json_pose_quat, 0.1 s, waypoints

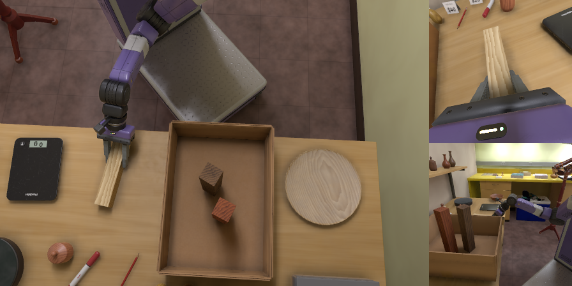R 425 -590 782, 43 -52 -74, -78 -63 0, 48. Camera 818 -466 1925, -20 15 -97, 62 78 -1
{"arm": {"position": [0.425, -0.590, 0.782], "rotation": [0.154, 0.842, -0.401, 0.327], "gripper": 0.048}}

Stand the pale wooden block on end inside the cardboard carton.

{"arm": {"position": [0.425, -0.590, 0.837], "rotation": [0.155, 0.841, -0.399, 0.333], "gripper": 0.037}}
